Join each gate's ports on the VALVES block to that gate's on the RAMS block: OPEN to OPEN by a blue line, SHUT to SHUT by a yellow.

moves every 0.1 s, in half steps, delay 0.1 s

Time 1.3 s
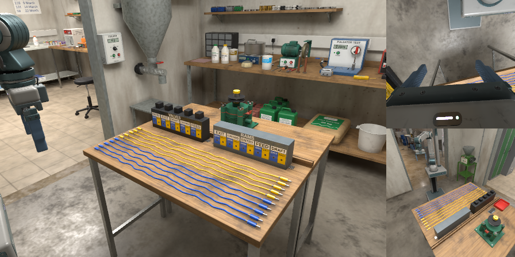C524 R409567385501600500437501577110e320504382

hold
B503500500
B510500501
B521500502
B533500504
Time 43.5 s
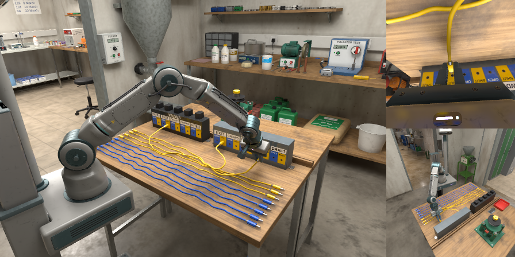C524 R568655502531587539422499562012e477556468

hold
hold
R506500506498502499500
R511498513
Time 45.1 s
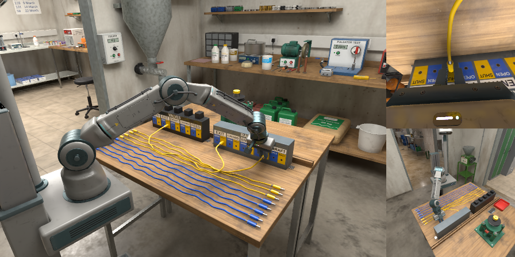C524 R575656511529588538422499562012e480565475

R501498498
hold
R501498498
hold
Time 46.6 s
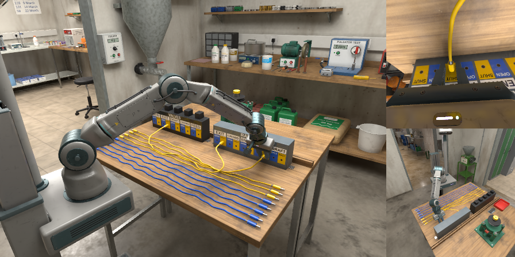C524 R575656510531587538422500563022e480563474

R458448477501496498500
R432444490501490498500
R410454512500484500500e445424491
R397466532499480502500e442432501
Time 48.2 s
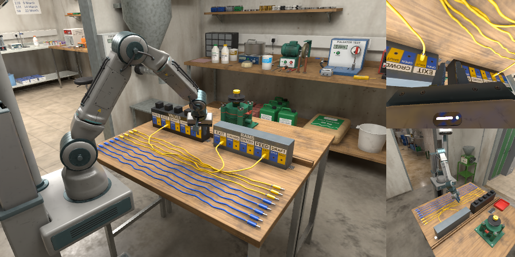C524 R503638541505587549400500509022e447528473

R406500572502464501500
R407500571500464500500
R408498573500464500500e484504539
R405498574500466500500
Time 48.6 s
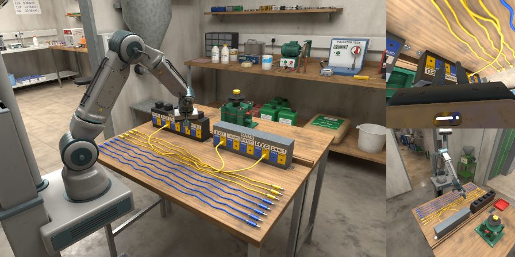C524 R484637556492587549401500484022e444528478

R408502573499466502500
R408502573499466502500
R408506573500468500500
R406508572502470501500
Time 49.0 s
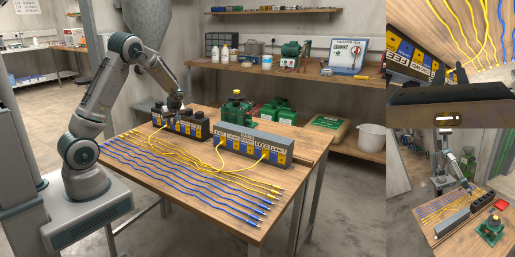C524 R465638571480587545408500460022e441530487

R407512571502470501500
R410516570500472500500
R408520569500474500500
R409524567500476500500e478534561
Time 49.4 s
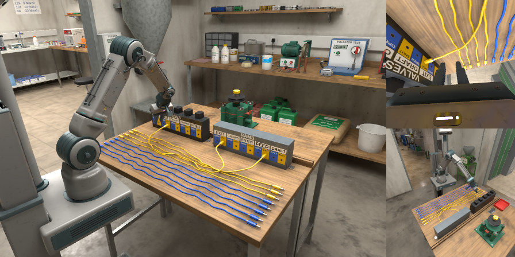C524 R445640586471587540419500442022e439535497

R412530567502478501500e474538564
R412534567502480501500e472542563
R412536567500484500500e473546561
R415538566500486500500e471550562
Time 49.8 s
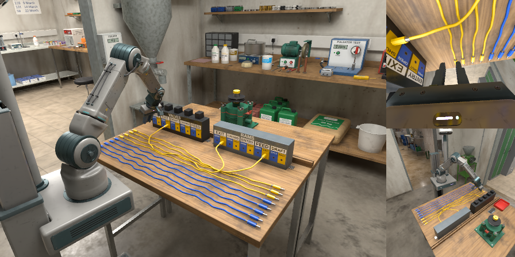C524 R427646600464587535429500429022e434542510

R423538559500488500500
R437534549501490498500
R458522531503494499500
R480510514
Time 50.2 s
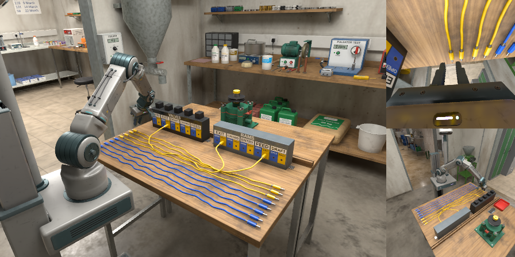C524 R411654612462587531436499423022e427552521

hold
hold
R501520498
R502538501
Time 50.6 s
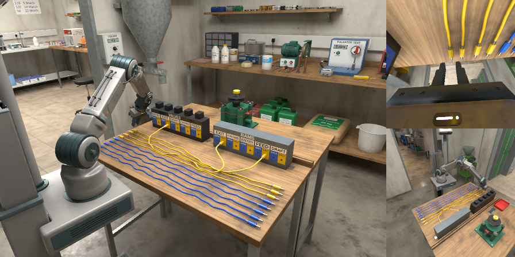C524 R408655614461587532437500422022e427554523

R502548501
R502542501
R501532498
R500520500
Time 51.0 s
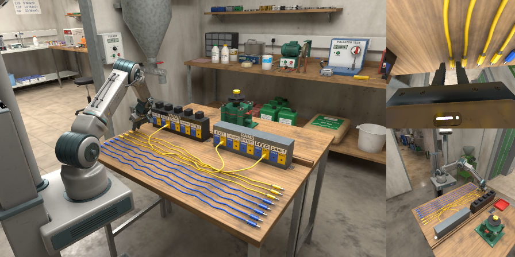C524 R408664614461587532437500422022e428559526

hold
hold
hold
R500502500497500501478
hold
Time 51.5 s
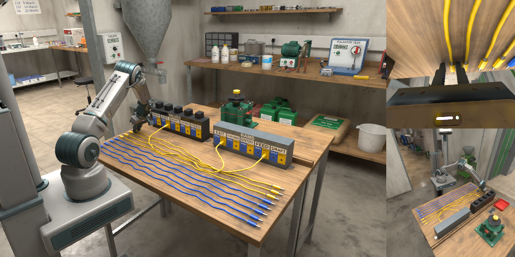C524 R408666614461586532437501423022e429560526

R498504499500500500500
hold
hold
hold
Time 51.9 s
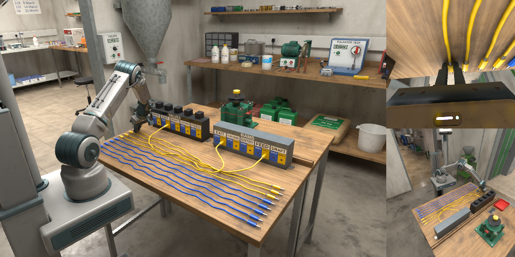C524 R408666614461586532437500423012e429560526

R505476491499502502500
R510446483499506502500
R519414476500510500500
R521404468498512499500
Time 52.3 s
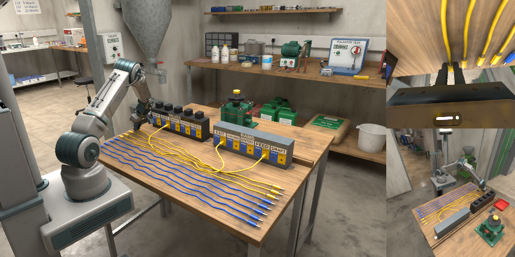C524 R409661613461586533435500424012e429556524

R525400461498518499500
R527404453500524500500e475418432
R528414445500530500500
R528428437500534500500
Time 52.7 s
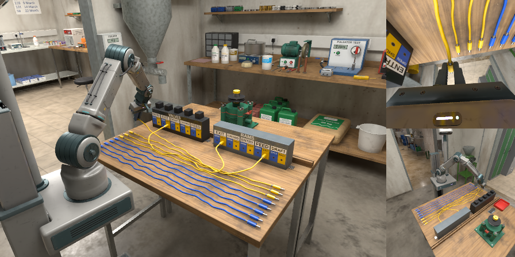C524 R414641605466586537426500433012e426540511

R527444435498536499500
R527456435498538499500
R525462438498538499500
R526464436500538500500
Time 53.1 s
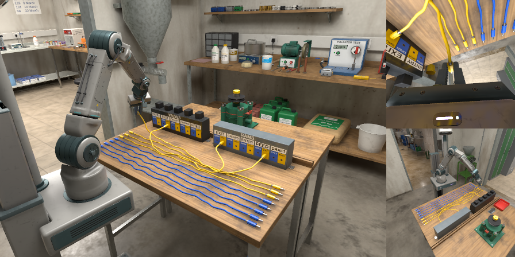C524 R420629592477586545411500454012e420526496

R526466436500538500500
R528468437497538501500
R530472441497538501500
R539480442498538499500
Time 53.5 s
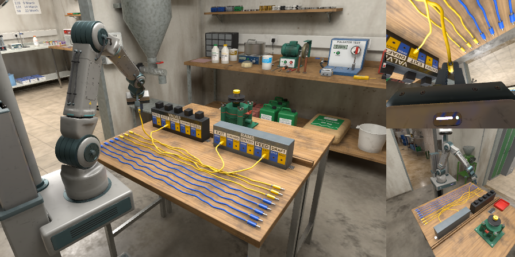C524 R425621579489586549402500479012e412518482

R549490445498538499500
R558500448500538500500
R570516453500540500500
R581528457498540499500
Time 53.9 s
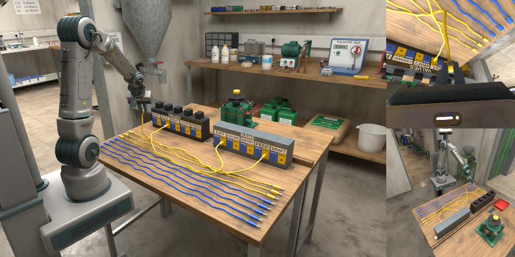C524 R435619568503587550400500507012e408515473

R589540464498536499500
R595550472498532499500
R597556478500530500500
R596560482500528500500
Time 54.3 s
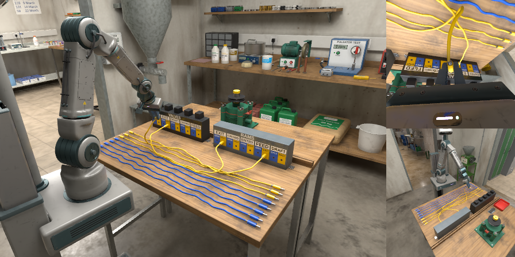C524 R453626560516587547405500532012e411516476

R595560484501528498500
R595560484501526498500
R591560487500526500500
R589560490500524500500
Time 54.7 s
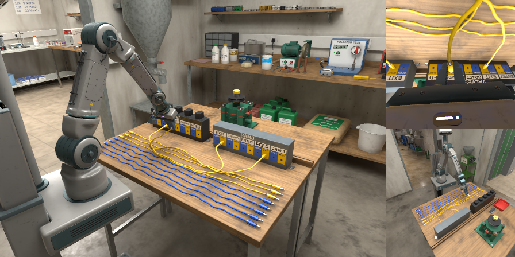C524 R472639557525587543414500550012e423521484

R578560506498518499500
R566556522498512499500
R547548535
R534538534
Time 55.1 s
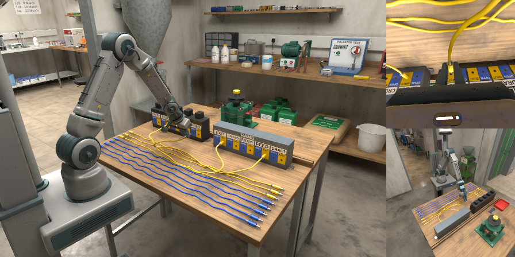C524 R489651558530587539421500562012e435531494

R517522522
hold
hold
hold
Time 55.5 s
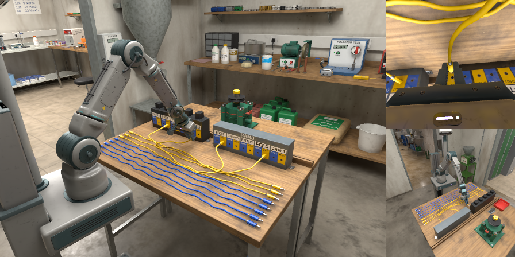C524 R493656563531587539422500562012e439536499

hold
R509498512
R516496524502498501500
R519498527
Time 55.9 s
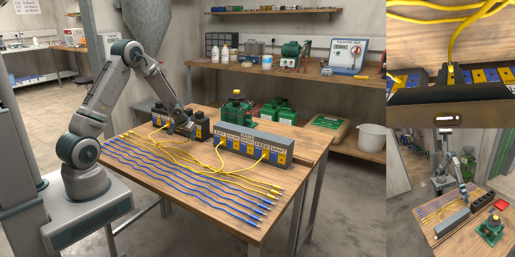C524 R494656563531587539422500562012e439536499

R515500518
R512500514
R512500514
R514500515
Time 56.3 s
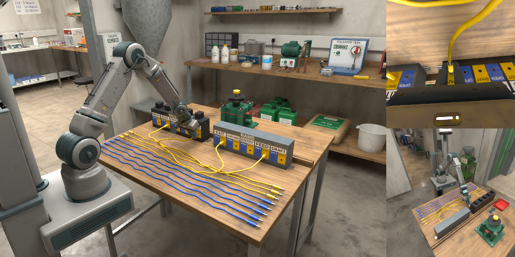C524 R497656568530587540421499561012e440539502

R515500518501500498500
R520502526502500497500
R522502529
R521502527501500498500
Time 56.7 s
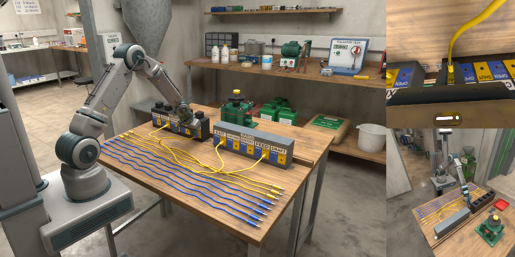C524 R499656570530587539421500561012e440541504

R515500518500500500500e493510517
R508498510e495500504
R501498503505500496500e503494490
R500498500e507494488
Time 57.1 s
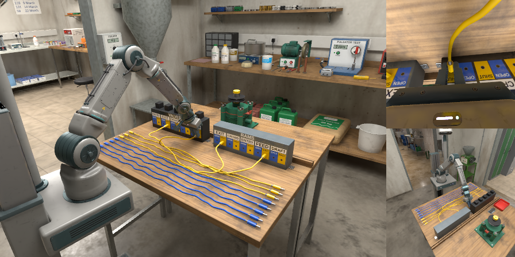C524 R500656571529588537421500561012e438542507

Re507496492
hold
hold
R500498500
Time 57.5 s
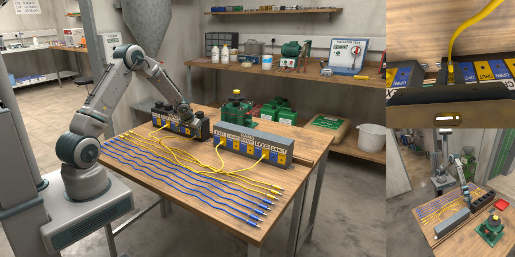C524 R500656571530587539421500562012e438541506

R498498499
hold
hold
R499498497501500498510
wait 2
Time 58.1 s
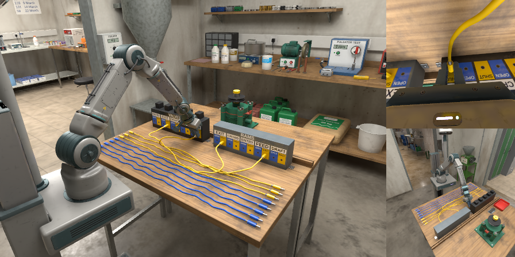C524 R500656571530587539421500562020e438541505

R498500499
R492490493
R482468480
R465450477500494500500
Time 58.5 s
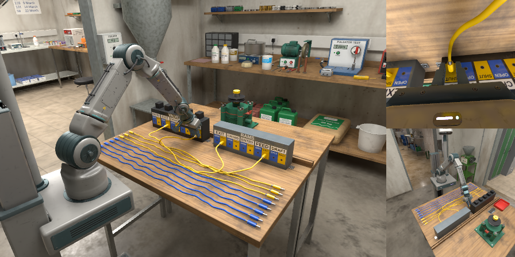C524 R499655570531587539421500562022e438540505

R444446485500484500500
R431458503500474500500
R426474519500466500500
R427486529500462500500
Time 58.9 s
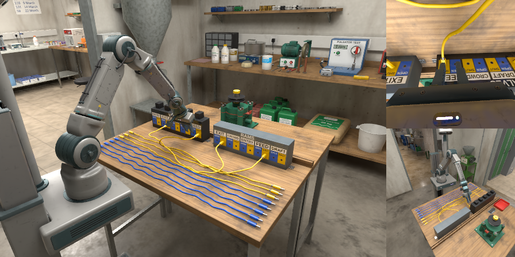C524 R489645568527587542415500553022e432531497

R429490535500460500500
R428488536500462500500
R428488536499462502500
R426488535501462503500
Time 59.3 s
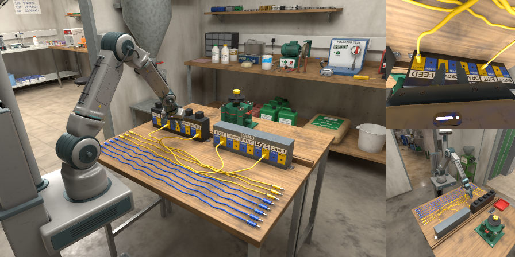C524 R474643574515587548404501529022e433529493

R427490534502462501500
R427492534500462500500
R425494537500460500500
R424500539500460500500
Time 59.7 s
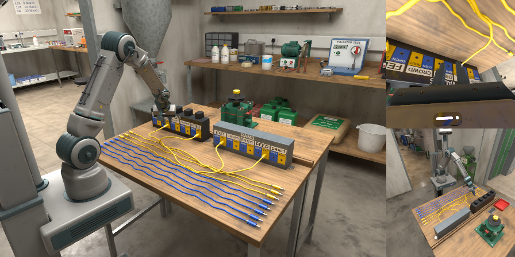C524 R459641581501587550400500502022e433529493

R426504535502462501500
R420508537502462501500
R421510539500462500500
R419516538500462500500
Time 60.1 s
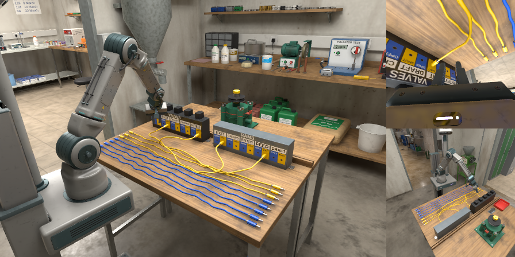C524 R443641589487586549403500475022e434532496

R418520540500462500500
R417524539499462502500
R416528541499462502500
R416534541502462501500
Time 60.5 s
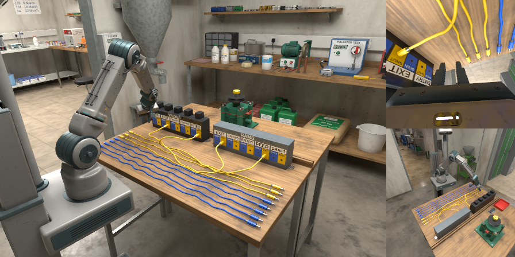C524 R426645598475587543414500449022e434538505

R415536543502462501500
R421534539500466500500
R434530533500472500500e478540545
R457520521502482501500
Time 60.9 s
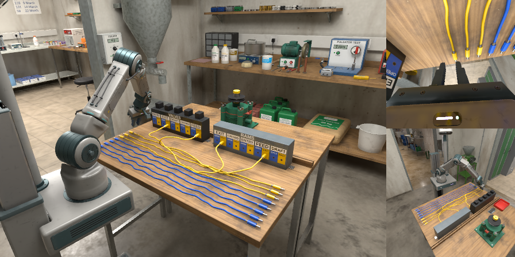C524 R409652606464587535430500428022e433548516

R482510508502492501500
hold
hold
hold
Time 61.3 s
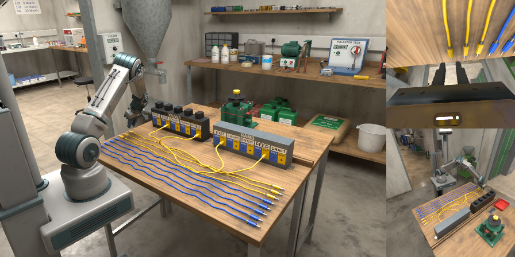C524 R403655609461586532436500423022e431551520

R501518498
R502538497
R502548497
R501542498
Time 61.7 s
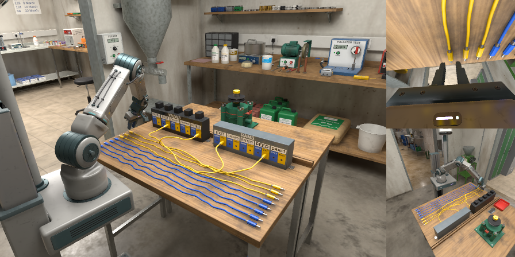C524 R403659608461586532436500423022e432553521

R501530498
R500518500
R500508500
hold
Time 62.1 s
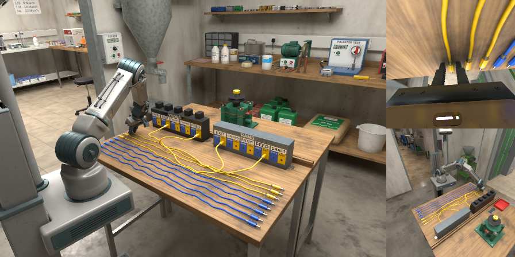C524 R403666608461586532436500423022e433557523

hold
R500502500498500499478
hold
hold
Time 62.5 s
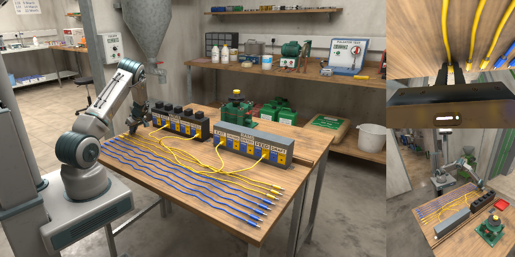C524 R404666608462587532436500423013e433557523

hold
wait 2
R503474495500502500500
R506444490500504500500
R513410487500506500500
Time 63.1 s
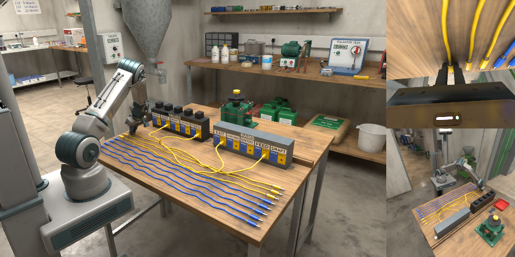C524 R404665608462587532436500423012e433556522

R515398483500508500500
R516392481500510500500
R514392476500514500500
R520394470500520500500
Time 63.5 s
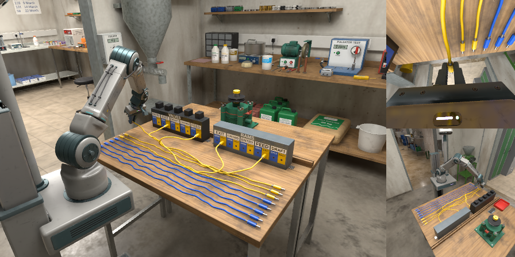C524 R406645605464587535432500427012e430543512

R524400463498526499500
R525412457498530499500
R524426456499536502500
R525440454500538500500
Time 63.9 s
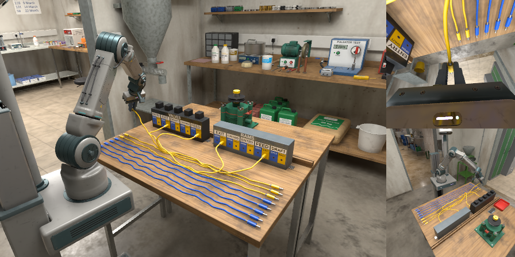C524 R411624598470587540420500440012e424529498

R526448452500538500500
R523452453500538500500
R525454454498540499500
R526456455498538499500
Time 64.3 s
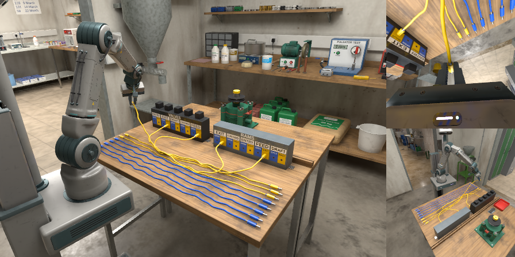C524 R416612588482586547407500464012e415519484

R526460455500538500500
R533470457500538500500
R540482459498538499500
R549498464498538499500
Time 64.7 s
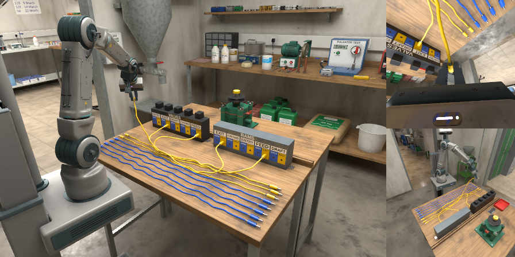C524 R422604579495586550400500491012e408514472

R557514466500540500500
R567534470500540500500
R575552475500538500500
R580568482498534499500
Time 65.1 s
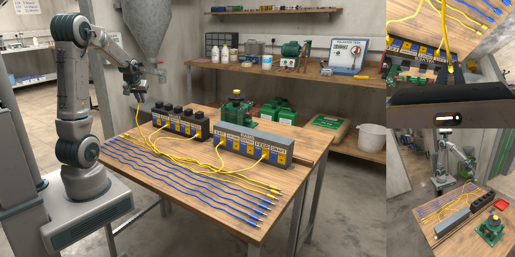C524 R433607572509586550402500519012e406513468

R580578487498530499500
R578582490500528500500
R578582490500526500500
R580582491500526500500
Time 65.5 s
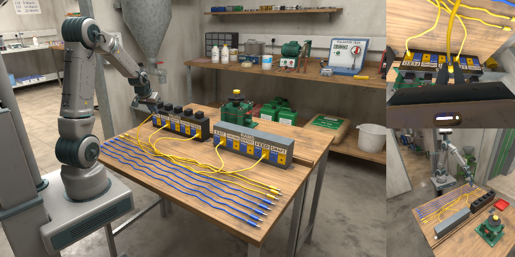C524 R449622569520587546408500540012e411516478

R576582494500526500500
R574582497500524500500
R571578502501520498500
R564572514501514498500
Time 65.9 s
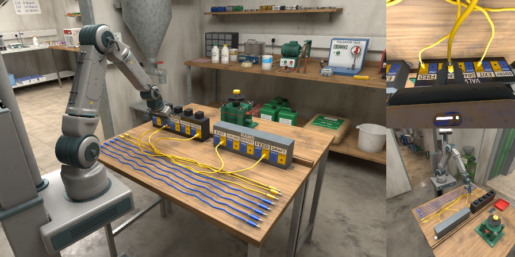C524 R465639567527587541417499556012e418523492

R552566526500510500500
R540554535
R527542532
R515524518
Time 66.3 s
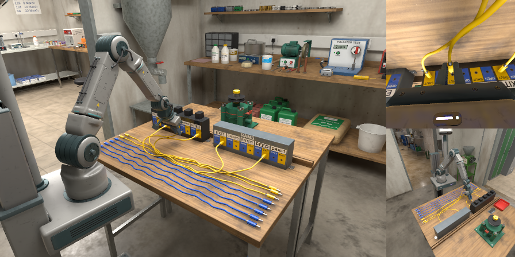C524 R476653572531587539422500562012e425533504

R506508506
hold
hold
hold
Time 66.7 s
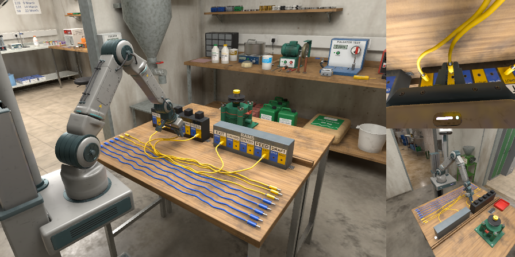C524 R478656575531587539422500562012e428536507

hold
hold
R507498511
R515498523498498499500
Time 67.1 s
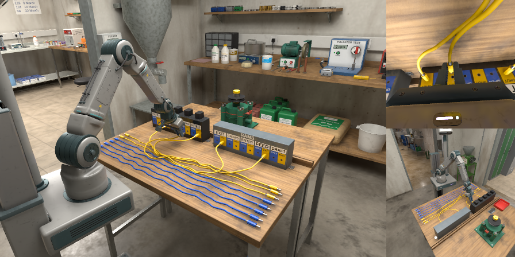C524 R478656575531587539422500562012e428536506

R517500526
R514500520
R512498514
R511498513
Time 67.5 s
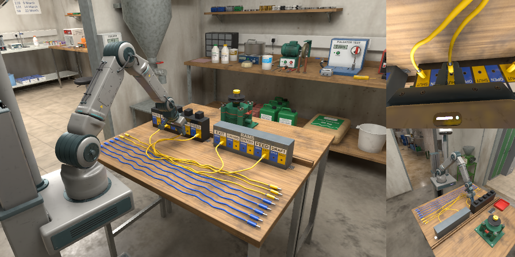C524 R481656579531587539421501562012e429539509

R513500517
R514500520
R520502526503500499500
R522502529
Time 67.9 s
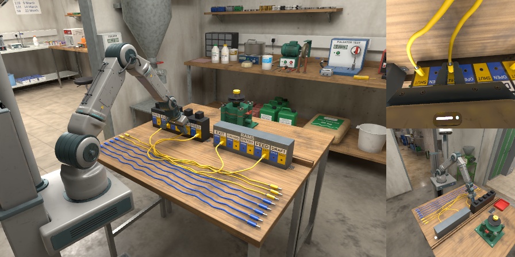C524 R483656582531587538421501562012e430541510

R521500527
R516498521503498499500
R507496509
R499496502
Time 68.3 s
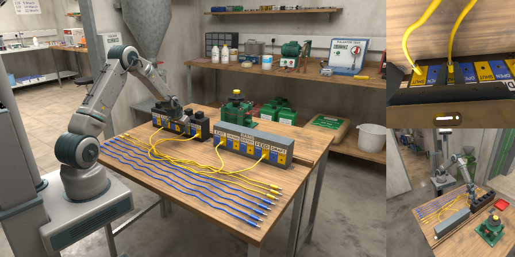C524 R485656583529588537421500562012e432542511

R498496499505500496500
hold
hold
hold
